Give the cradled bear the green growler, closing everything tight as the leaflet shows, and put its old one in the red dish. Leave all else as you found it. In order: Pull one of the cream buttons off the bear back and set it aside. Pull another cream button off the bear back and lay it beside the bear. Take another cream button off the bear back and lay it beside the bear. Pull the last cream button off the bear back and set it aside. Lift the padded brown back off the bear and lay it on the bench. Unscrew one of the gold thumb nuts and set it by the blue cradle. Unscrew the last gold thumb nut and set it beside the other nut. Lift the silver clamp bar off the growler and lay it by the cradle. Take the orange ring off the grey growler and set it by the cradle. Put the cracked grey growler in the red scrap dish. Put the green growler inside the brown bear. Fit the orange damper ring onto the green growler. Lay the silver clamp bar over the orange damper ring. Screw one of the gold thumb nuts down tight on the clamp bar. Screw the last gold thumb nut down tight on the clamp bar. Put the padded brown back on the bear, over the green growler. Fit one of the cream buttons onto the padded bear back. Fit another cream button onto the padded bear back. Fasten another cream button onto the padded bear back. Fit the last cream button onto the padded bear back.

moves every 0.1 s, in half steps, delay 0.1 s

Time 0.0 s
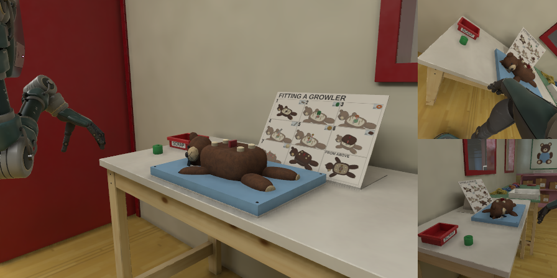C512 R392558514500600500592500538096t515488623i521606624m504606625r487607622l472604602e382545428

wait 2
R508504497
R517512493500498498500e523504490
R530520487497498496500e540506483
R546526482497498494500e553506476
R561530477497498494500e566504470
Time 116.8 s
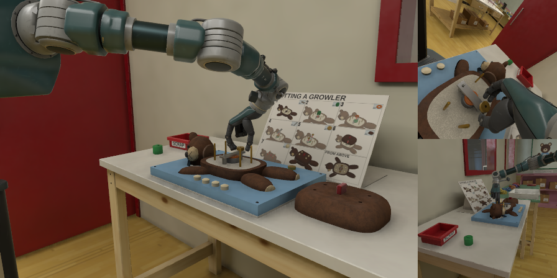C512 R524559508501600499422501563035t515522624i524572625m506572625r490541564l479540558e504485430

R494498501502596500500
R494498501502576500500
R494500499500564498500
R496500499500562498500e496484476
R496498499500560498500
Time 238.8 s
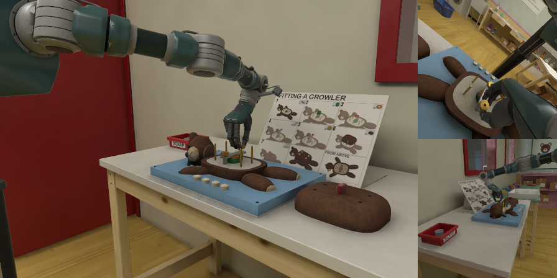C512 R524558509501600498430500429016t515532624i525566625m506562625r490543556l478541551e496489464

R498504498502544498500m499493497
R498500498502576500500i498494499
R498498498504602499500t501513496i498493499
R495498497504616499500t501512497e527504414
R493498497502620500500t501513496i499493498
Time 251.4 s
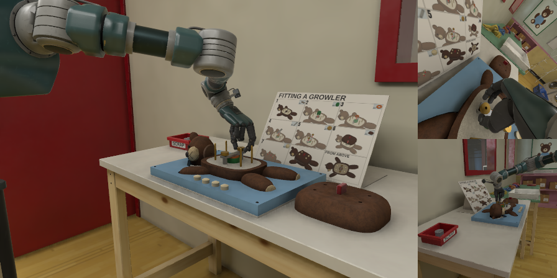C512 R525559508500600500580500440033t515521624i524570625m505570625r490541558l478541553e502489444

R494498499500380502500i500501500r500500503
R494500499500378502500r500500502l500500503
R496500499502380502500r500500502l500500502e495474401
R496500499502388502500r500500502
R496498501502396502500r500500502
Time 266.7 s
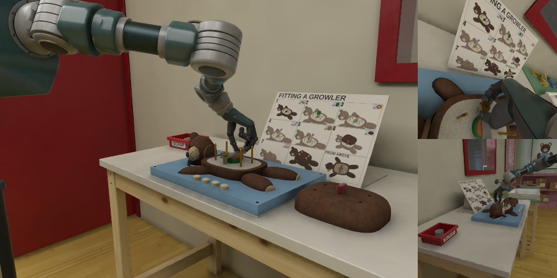C512 R525559507500600502599500516017t516531624i524563625m506564624r490543555l478542551e502488421

R504496497500528498500
R504496497500560498500
R504496499498586498500t501520493m499495498
R504496499498602498500e493528589
R504496497498610498500
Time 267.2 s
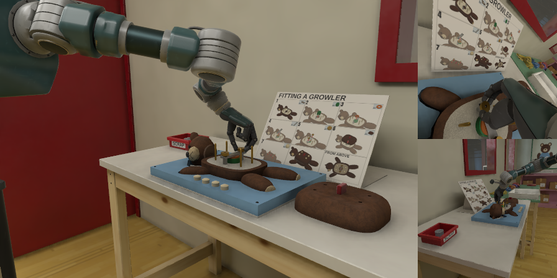C512 R525560507500600502598500480017t516531624i524563625m506564624r490543555l478542551e502492430

R504496497498606498500
R501496496498568498500
R501496494498528498500t507520494i498494499
hold
hold
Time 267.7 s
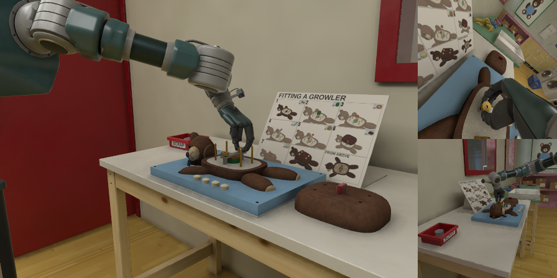C512 R525560508501600501563500422017t512531624i524562625m505565625r490543555l478542551e499497445

R501496494498520500500t507521493i499493498
R501496496498540500500e493502530
R501496496498550500500
R501496496498546500500
R499496494498530500500t509521493m500493497
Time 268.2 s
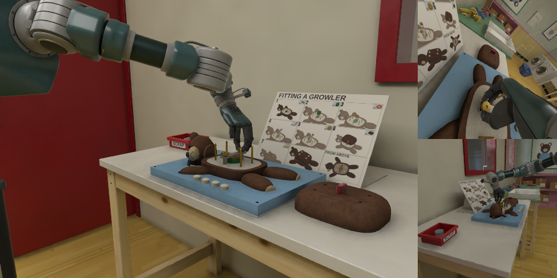C512 R525560508501600501544500410017t512531624i524562625m505565625r490543555l478542551e498498450

hold
R499496494
Rt511521493
Rt509516495i499495498m500494498
R499494494t503505499i499498500m500498500
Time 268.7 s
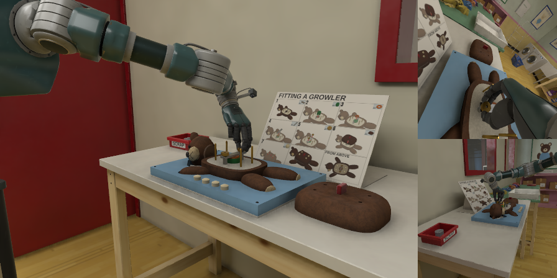C512 R525560508501600501532500405017t511531624i524562625m506565625r490543555l478542551e498499452

Rt499500500i500501500m500501500
Rt499499500i500501500m500501500
Rt500499500i500502500m500502500
R497494496t501500499i500503500m500503500e503492504
R498492498t502496499i500507500m500506500r500499502l500499501
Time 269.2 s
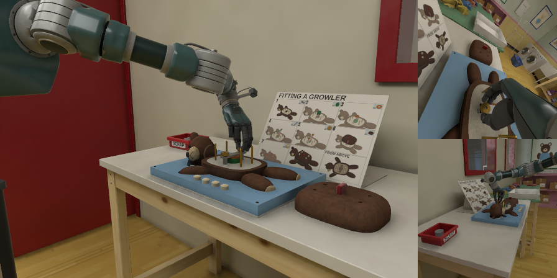C512 R525559507501600500532500405023t510527625i524563625m506566625r490543555l478542551e498499451

R498486498500494500500t504494500i500508500m500506500
R496480499500482502500t505494500m500503500r500498506l501498505
R496476499500460502500t503498500r500499504l501499504
R496472499500440500500t501500500
R496468499500422500500r500500505l501499503
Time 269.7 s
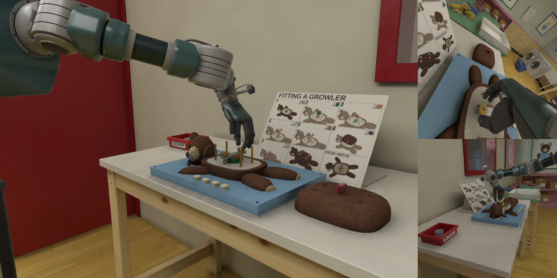C512 R525556507500600500545500411036t515521624i524572625m506572625r490541561l479540555e499496449

R496464499500408502500m501500500e518460430
R496464499500404502500l500499502e515458424
R496466499500408500500l500500502e510462419
R496472499500424500500
R496478499500446500500
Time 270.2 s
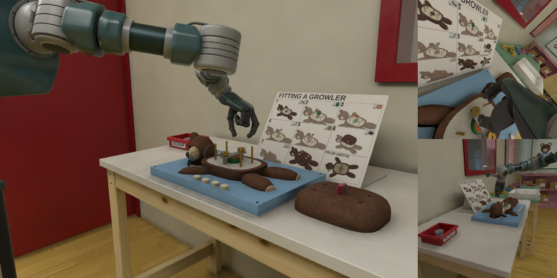C512 R525547507500600501595500470036t515521624i524572625m507572625r490540565l479539558e503487431

R496488501500472500500
R498496500500490500500
hold
hold
hold
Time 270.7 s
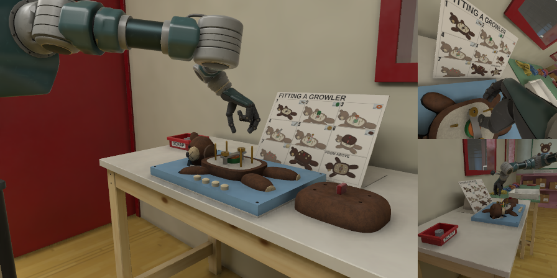C512 R525544507500600501600500495036t515521624i524572625m507572625r490541566l479539559e503484424

R496498499t500497501i499505501m499496498
Rt500487502i497516502m498483487
Rt500475501i495526500m499472467
Rt500472498i494527497m500478459
Rt500480496i494517496m501490466
Rt500490497m501498485
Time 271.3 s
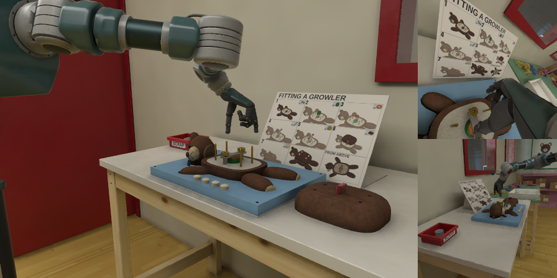C512 R525544507500600501600500495059t515498626i519598626m505545592r490541566l479539559e503484424

Rm501499494
Rm500500497
hold
Rm500501499
R508498486500496500500t500511502i500488502
R524498463500490500500t500516501i500482498
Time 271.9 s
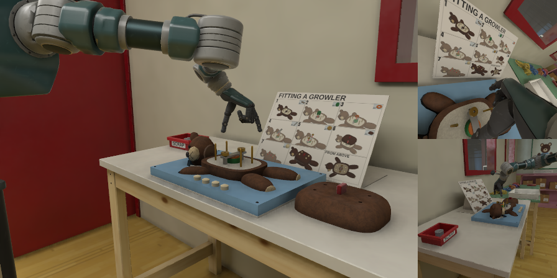C512 R525544507500600501600500495071t515488623i515605623m506543574r490541566l479539559e503484424

R544498437500482500500t500516497i500484495
R558498416500476502500t500512491i500488487
R566498405500474502500t501512484i501489486
R570498402502472500500t501510486i500496492
R570498404502472500500t500505491i500497495
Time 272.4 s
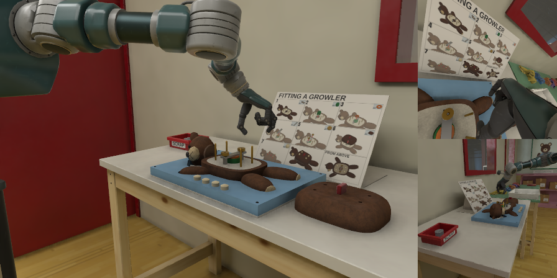C512 R538544490499600500599501511036t516511615i516580612m506544574r490541566l479539559e500479405

R570498404500472500500t499500500i500500499
R570498404500472500500t500504501i501495498m500500498r500500499l500501499
R570498402500472500500t500502499i500500499m500500499r500500501l500501500
R572498402500472500500t501506497i501496498m500500498r500500499l500500499
R570500402500472500500t500499499i500501500m500500501r500500501l500500501
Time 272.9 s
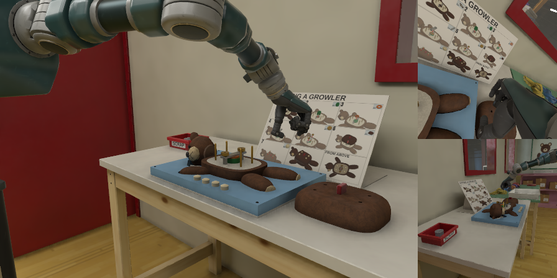C512 R557544465499600500593501536027t516518608i516575607m506544573r490541565l479539559e492472387

R569506407502472500500t500498500
R563514411502472500500
R554532425500472500500
R540554442500474500500
R528566461500480500500
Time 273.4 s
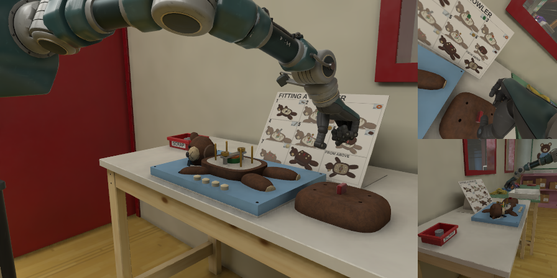C512 R575548441499600501581501558028t516517607i516576607m506544574r490541566l479539560e490471385

R514564477500488498500
R502546489500494498500
R497520496
hold
hold
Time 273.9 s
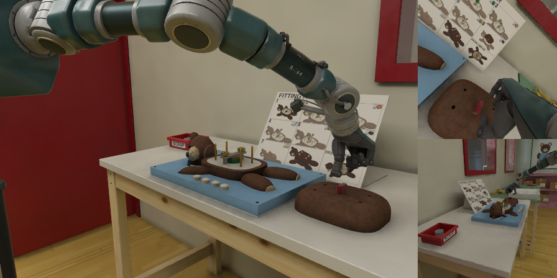C512 R580562435499600500575500566028t516517607i516576607m506544574r490541566l479539560e494476391

hold
R496498503
R494502503
R494524501500498500500
R492544501
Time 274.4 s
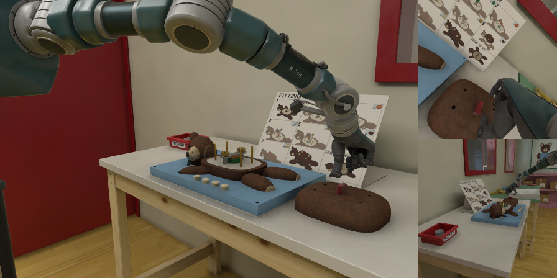C512 R580563435500600500575500566028t516517607i516576607m506544574r490541566l479539560e494476392

R494546503
R494536503
R496518501
hold
R496496499
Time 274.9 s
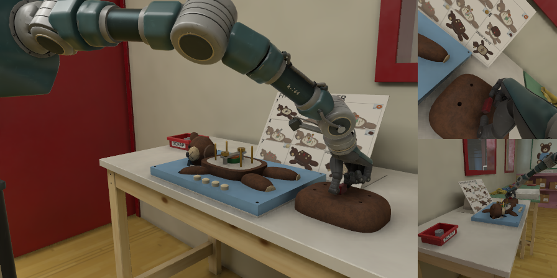C512 R580572436499600500574500567028t516517607i516576607m506544574r490541566l479539560e496480396

hold
Rt500503499i500497500
Rt501506499i501495500
Rt501505500
Ri501495500
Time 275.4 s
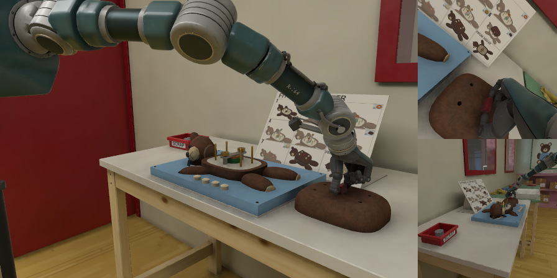C512 R580572435499600500575500567022t516521606i517573607m506544574r490541566l479539560e496480396

Ri500495500
Rt500501500i500495500
Rt500499500i499500500
Rt500501499i500499499m500500499r500500499l500500499
R496494501t500503498i501497498m500500497r500500497l500500497
R496480501t500505499i501495499l501500497
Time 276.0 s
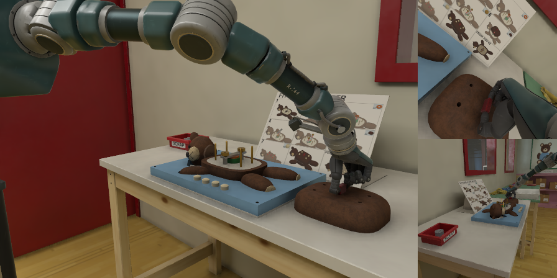C512 R580572435499600500575500567018t517523606i517568607m506544574r490541566l478539559e496480396

R496462501m500500497r500500497
R496436501i500495499m500500497r500500497l501501498
R494412503t501505499m500500497l500500498
R489396508i501494498m500500497r500500497l500500498
R480394516m500500497l500500498
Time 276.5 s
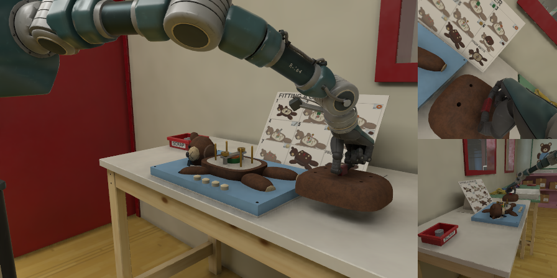C512 R580558436500600500575500567016t517525607i517567608m506544568r491540561l479540555e494475391

R470406528t500504498m500500497r500500497l500501498e480484465
R458424540e480490469
R445450557m500500497r499501498l500501498e484494478
R433470569
R422488577500498500500
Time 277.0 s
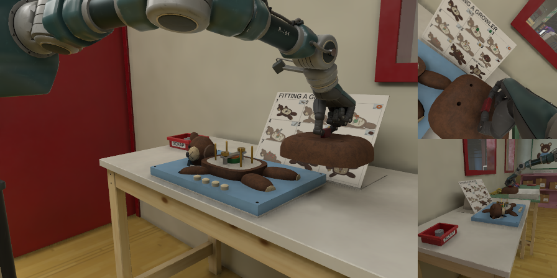C512 R570538446500600500574500567016t518525607i517567608m506544564r490541558l479541552e488470381

R419494581i501494498m500501499r500501499l500501499
R417496584
R415498584
R417498584r500501499
R417500584
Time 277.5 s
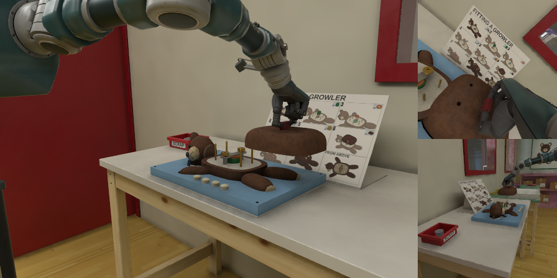C512 R549537467500600500574500567016t518525607i517568608m506545563r490542556l478542551e488469381

R419498583
R422498577
R438498562
R455498545500498500500
R474498523
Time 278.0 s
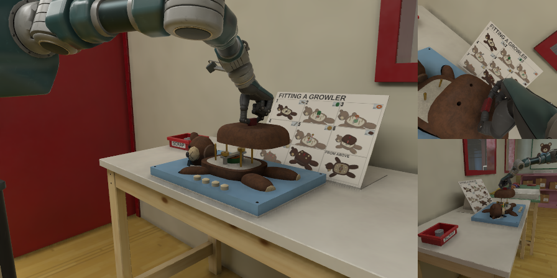C512 R531537487499600501574500568016t518525607i517568608m506545563r490543556l478542551e493472389

hold
hold
hold
hold
R483500519502500498500
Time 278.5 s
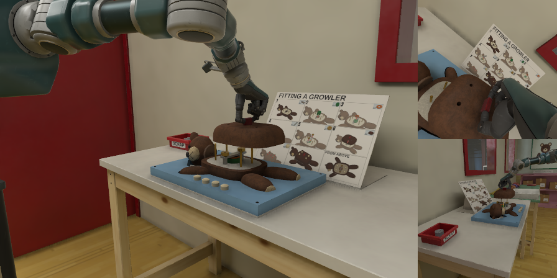C512 R529537489499600500573500568016t518525607i517568608m506545563r490543556l478542551e494473391

R468500538
R458500548502498498500
R460500548
R468506536
R478514524
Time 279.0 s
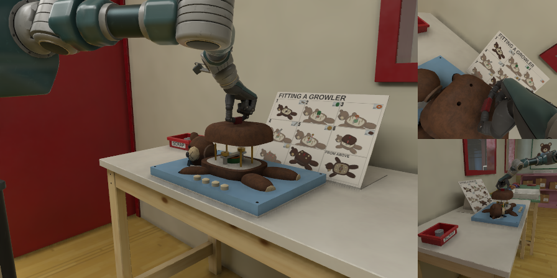C512 R521538499500600502573499569016t518525607i517568608m506545563r490543556l478542551e497476397

R486522511502500500500
R492528503e503500508
R496532499
R498532500
R498542498t499503500i501494498
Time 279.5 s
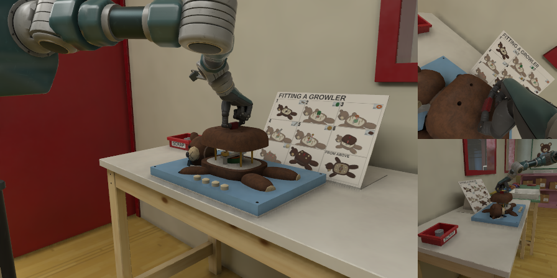C512 R519543501501600503573497569016t518525606i517568607m506545563r490543556l478542551e498478400

R498546498
R500558498t500504500
R500570498
R500584498
R500594498
